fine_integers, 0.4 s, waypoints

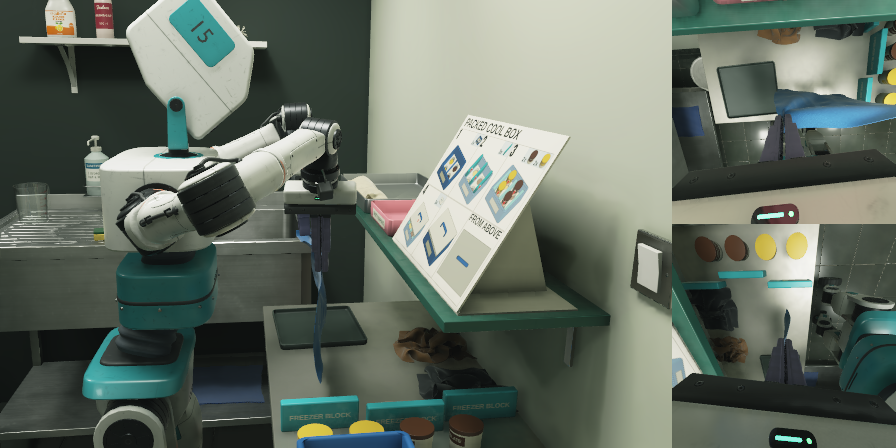R 356 -188 309, 4 25 -97, -99 13 -1, 2. L 337 73 310, 7 0 -100, 12 -99 1, 5. Base. Camera 259 -1348 673, 10 97 -24, 99 -10 1
35603,-18835,30933,-19394,21991,2398,173,33704,7268,31047,31276,1942,1140,498,0,0,0

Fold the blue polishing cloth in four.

35643,-19012,30956,-19402,22030,2323,0,33724,7703,31018,31375,1948,1134,664,-6,-1,-1
